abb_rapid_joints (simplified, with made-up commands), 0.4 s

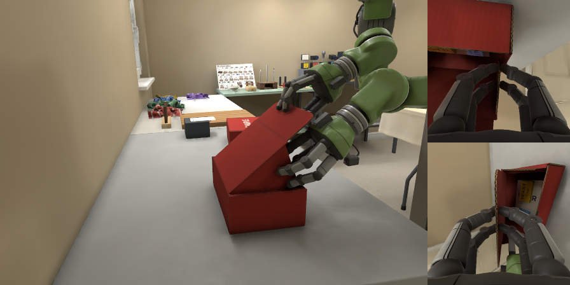R joints -55 -53 53 112 107 89 26, 410 -37 220, 86 -1 -51, -51 -1 -86, 0, tips 18 -7 146, 18 6 143, -18 5 146, -18 -8 144. L joints -28 -60 63 90 -15 -56 -32, 460 102 116, 79 0 -61, -4 100 -5, 1, tips 18 9 146, 18 -8 146, -18 -9 147, -18 8 146. Torso joints 754. Base. Camera 674 624 346, -13 -95 -28, -99 14 -4
T_ROB_R: MoveAbsJ [-54.9,-53.0,53.0,111.5,106.8,88.9,25.8], v10, fine, tool0;
T_ROB_R: g_MoveTo 0.0;
T_ROB_R: Set_thumb [18.2,-6.7,145.9];
T_ROB_R: Set_index [18.4,5.8,143.3];
T_ROB_R: Set_middle [-18.4,5.5,145.8];
T_ROB_R: Set_ring [-18.4,-7.6,143.6];
T_ROB_L: MoveAbsJ [-28.0,-60.2,62.7,90.3,-15.2,-55.9,-32.3], v10, fine, tool0;
T_ROB_L: g_MoveTo 1.0;
T_ROB_L: Set_thumb [18.0,9.0,146.5];
T_ROB_L: Set_index [18.4,-7.9,146.5];
T_ROB_L: Set_middle [-18.4,-9.4,146.6];
T_ROB_L: Set_ring [-18.4,7.8,146.5];
Set_torso [754.0];
Set_base [0.0,0.0,0.0];

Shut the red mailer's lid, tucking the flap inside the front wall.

T_ROB_R: MoveAbsJ [-55.0,-53.1,53.2,111.7,106.6,89.0,25.9], v10, fine, tool0;
T_ROB_R: Set_thumb [18.2,14.4,132.9];
T_ROB_R: Set_index [18.4,-18.2,129.6];
T_ROB_R: Set_middle [-18.4,-24.9,124.9];
T_ROB_R: Set_ring [-18.4,16.7,130.0];
T_ROB_L: MoveAbsJ [-32.0,-66.5,63.4,97.8,-16.2,-60.6,-27.5], v100, fine, tool0;
T_ROB_L: g_MoveTo 21.6;
T_ROB_L: Set_thumb [18.0,21.1,145.9];
T_ROB_L: Set_index [18.4,-18.5,146.2];
T_ROB_L: Set_middle [-18.4,-19.0,146.2];
T_ROB_L: Set_ring [-18.4,18.6,146.4];
Set_torso [752.8];
Set_base [0.1,0.0,0.0];
